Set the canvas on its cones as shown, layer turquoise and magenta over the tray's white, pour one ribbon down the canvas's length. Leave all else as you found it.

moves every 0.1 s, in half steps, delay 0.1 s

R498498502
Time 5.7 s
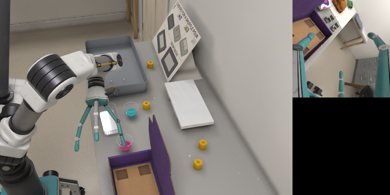C543 R457708418511548413417456465175t500404700i583548700m417548700e435625406

R498496502
R496490502e500496498
R496480502e496486498
R494470501500500498500e492476499
R494460501e490468499
R494454501e488462499
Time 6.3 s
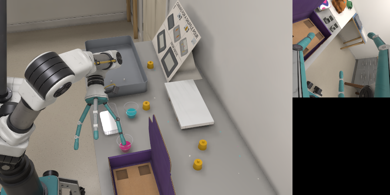C543 R457705418511548413417456465175t500404700i583548700m417548700e434623406

R496444502e486456499
R496436502e482450496
R496428502e481446494
R496430502e482446496
R498434502e484446498
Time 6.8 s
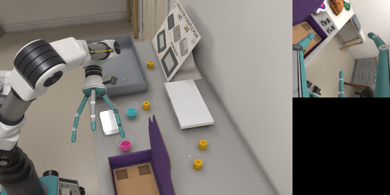C543 R456692418511548413417456465175t500404700i583548700m417548700e429612406

R498436502e486448499
R498442502e488450501
R498442502500500498500e488450499
R498444502e490450501
R498442502e490448499
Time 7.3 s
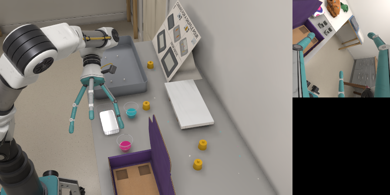C543 R456681418511548413417457465175t500404700i583548700m417548700e426602406

R498440502e490448499
R498440502e492448499
R498438502e492448499
R498440502e492448499
R498440502e492448499
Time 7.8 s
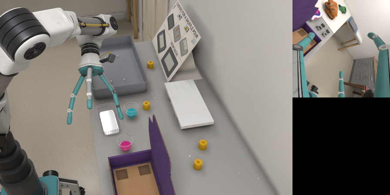C543 R456671418511548413417457465175t500404700i583548700m417548700e424594406

R498442502e494448501
R500442502e496448502
R500440502e496446500
R500440502e496446500
R498440502500500502500e496446500
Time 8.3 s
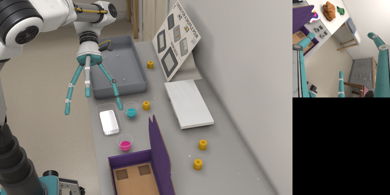C543 R457660418511548413417457465175t500404700i583548700m417548700e423584407

R498442502e498446500
R498440502e498444500
R498436502e498442500
R498436504e498442500
R498438504e500444500
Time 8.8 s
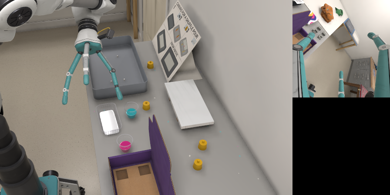C543 R457649418511548413417456466175t500404700i583548700m417548700e422573407

R498440504e500444500
R498438502e500444500
R498438502e500442500
R498436502e500442498
R500438502e502442500
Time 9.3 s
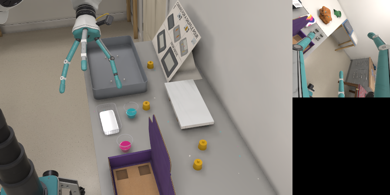C543 R457638418511548413417456465175t500404700i583548700m417548700e421562407

R500438502e502442500
R498438502e500442498
R498438502e500444498
R496442502e502446498
R498442502e502446498
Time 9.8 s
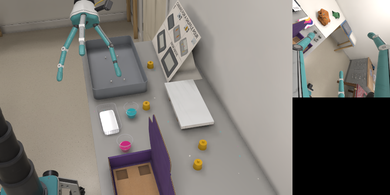C543 R457625418511548413417456465175t500404700i583548700m417548700e421548407

R498442504e502446498
R498444504e502446500
R496448504e504448500
R496456502e508452501
R496466502e506462501
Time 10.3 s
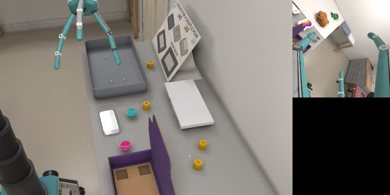C543 R457616418511548413417456465175t500404700i583548700m417548700e421540408

R498476502e506476501
hold
hold
R496494502
hold
hold
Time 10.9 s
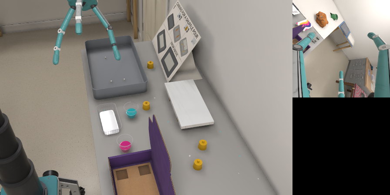C543 R457613418511548413417456465175t500404700i583548700m417548700e421535408

hold
B502503500
B506509500
B511519500
B517529500
B522538499
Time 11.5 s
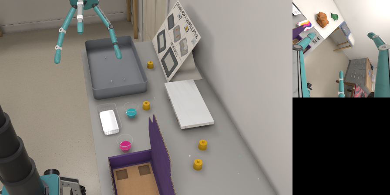C543 R459613421511549413417456465175t500404700i583548700m417548700e424534417

B527545499
B531551500
B534555500
B536558499
B536560499
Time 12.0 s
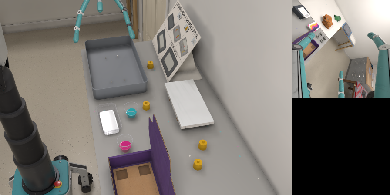C543 R467613448511548413417456465175t500404700i583548700m417548700e432535440

B536560500
B535558500
B534555500
B531550500
B527544500
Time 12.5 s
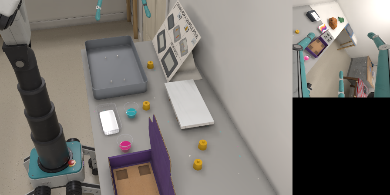C543 R480613484511548413417456466175t500404700i583548700m417548700e446534476

B522536500
B517528499
B511519500
hold
hold
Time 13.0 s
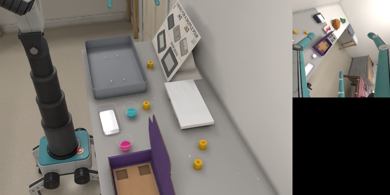C543 R486612502511548413417456466175t500404700i583548700m417548700e451534490

hold
hold
hold
hold
hold
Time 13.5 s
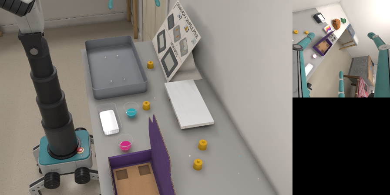C543 R487613499511548413417456466175t500404700i583548700m417548700e451534490

hold
hold
hold
hold
hold
R498500504
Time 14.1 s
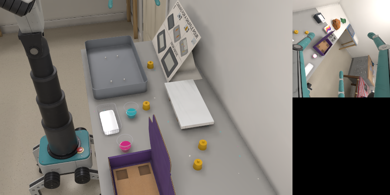C543 R486613500511548413417456466175t500404700i583548700m417548700e451534491

R505508507504496502500
R515522512507492507500
R528538517515486514500e532530479
R542556525520482520500e545544471
R555574530528476525500e559558460
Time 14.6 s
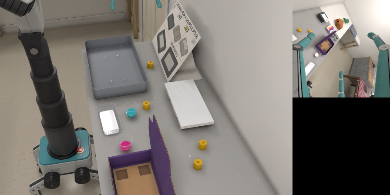C543 R489617502512552416420454460175t500404700i583548700m417548700e452536490

R567590535533472528500e565572455
R576606542539466530500e570584447
R584618545543462531500e573600439
R592628546545460531500e574614431
R598636543547460529500e569626423
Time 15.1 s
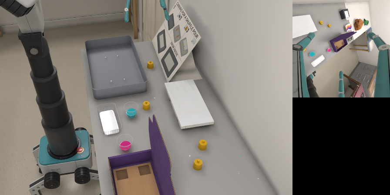C543 R505639511515575435443453433175t500404700i583548700m417548700e467553479

R603642533550458525500e561638418
R608646522550460521500e551646413
R610648504548462517500e538652405
R613650482543464511500e524654402
R613652458540466504500e511654401
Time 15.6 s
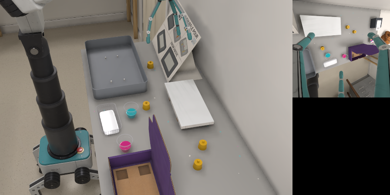C543 R526669517514593466469471409175t500404700i583548700m417548700e477580464

R608652431532470499500e495650399
R600650406527474495500e482644402
R591646381519478492500e470632402
R579638364513480489500
R564630350505482488500e455606415
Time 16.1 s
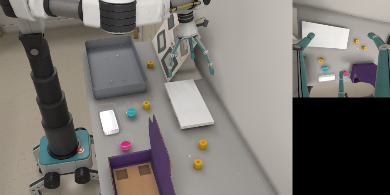C543 R544695504519597484484487402175t500404700i583548700m417548700e476602450

R549618344499484488500e446594418
R535606345495486489500e449586430
R524590350493488491500e450568438
R514574365491490491500e453552447
R506558386491492493500e460540458
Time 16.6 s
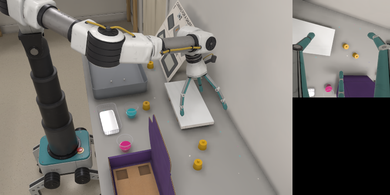C543 R554717475525596486493487401175t500404700i583548700m417548700e467619435

R501542412492494495500
R498526441494496497500
R497512468
hold
hold
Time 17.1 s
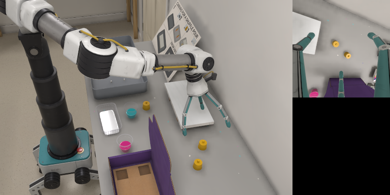C543 R555724460528594483496484401175t500404700i583548700m417548700e461624429

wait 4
R498496504
R495494506
hold
R495494506
hold
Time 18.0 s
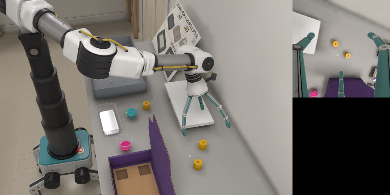C543 R554724460528594483496483401175t500404700i583548700m417548700e461624429

hold
R496476502t500502500i498499500m502499500
R496456502t500508500i493496500m507496500
R496440502500498498500t500512500i490494500m510494500
R496442502t500511500i490494500m510494500
R496474502t500511500i491495500m510495500
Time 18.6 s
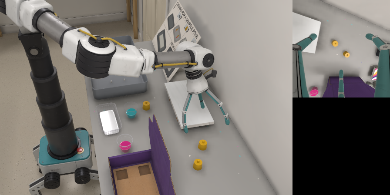C543 R554718460529594483497483401159t500414700i574543700m426543700e460622427

R498514502t500511500i490495500m510495500
R498560502t500511500i491495500m509495500
R498590502t500511500i491494500m509494500
R498604502t500511500i491494500m509494500
R496606502t500511500i490494500m510494500
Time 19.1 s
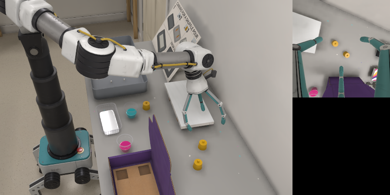C543 R554725460529594483497484401124t500432700i560534700m441534700e461626429

R496592502t500511500i490495500m510494500
R496574502t500511500i490495500m510494500
R496546502t500511500i490494500m510494500
Rt500512500i490494500m510494500
Rt500512500i490494500m510494500
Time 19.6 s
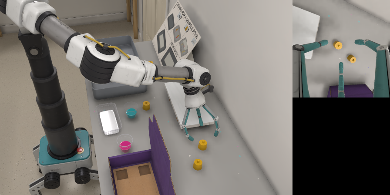C543 R554741460529594483497483401087t500451700i544525700m457525700e463632433

Rt500512500i490494500m511494500
Rt500501500i495497500m504498500
Rt500509498i488493498m511494498
Rt500504500i498499500m503499500
Rt500505500i497498500m503498500
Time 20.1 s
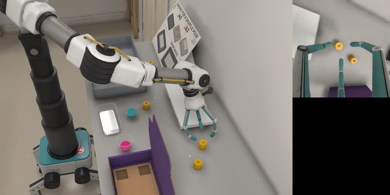C543 R554741460529594483497484401055t500465699i529517699m471517699e462632433

Ri501501501m499501501
R500512502
R502534500498500500500
R504558500
R506574499
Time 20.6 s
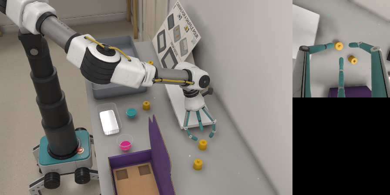C543 R554744460529594483497483401055t500467699i529517700m471517700e463635435

R506574499
R504566496
R504544498
R500524498
hold
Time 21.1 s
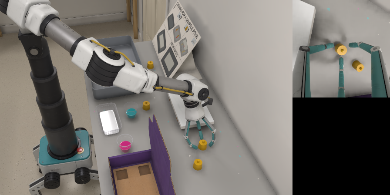C543 R556757459529594483497483402055t500467699i529517700m471517700e465641441

hold
hold
Rt500501500i499499500m501499500
Rt500505500i495497500m504497500
Rm504497500
Rt500505500i495497500m505497500
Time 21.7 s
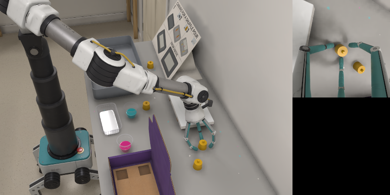C543 R556758459529594483497483402051t500468699i528516700m472516700e465642441

Rt500505500i495497500m505497500
Rt500505500i495497500m505497500
Rt500505500i495497500m505497500
Rt500505500i495497500m505498500
Rt500501500i495497500m501500500
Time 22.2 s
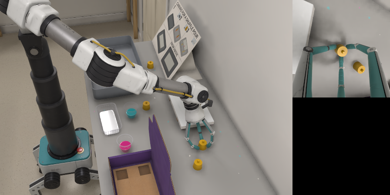C543 R556758459529594483497483402033t500477700i519511700m480511700e465642441

Rt500504499i494497498m506497498
Rt500508497i489493496m511493496
Rt500510497i488493495m513492495
Rt500508497i490494496m511493496
Rt500508498
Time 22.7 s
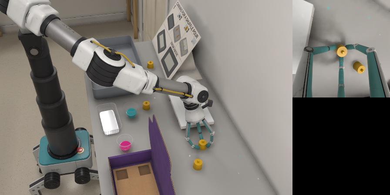C543 R556758459529594483497483402030t500478699i518510699m481511699e465642441

hold
Ri490494497
hold
Rt500509497i489493496m512493496
Rm512492496
Rt500510498i488493496
R496480504t500510498m513492496
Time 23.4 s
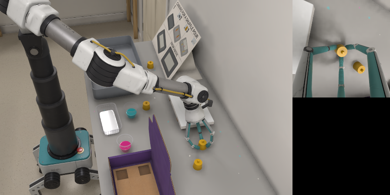C543 R556758459529594483497483402030t500478698i518510699m481511699e465642441

R494456503i488492496
R484424514500494500500
R469402527500488500500m514491495
R449394549500478500500t500511497i487492495
R428402569500470502500
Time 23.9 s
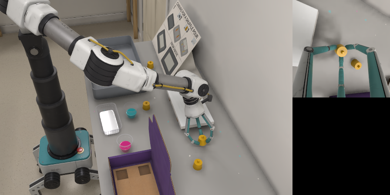C543 R555750460530594483499483401030t500478699i518510699m481511699e463637436

R415414583500464502500t500512497i486491495m515490495
R406422593500460502500
R401432598500458502500e476464461
R399438600500458502500e481468470
R397446602500458502500
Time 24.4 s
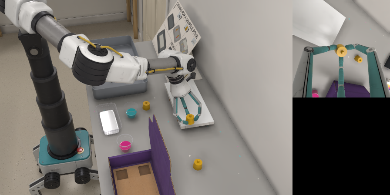C543 R540733476533594490521483404029t500478699i517510699m481510699e458628426

R397452604500458502500
R394462605500460500500
R394468607500460500500
R392476607500462500500
R394482607500462502500
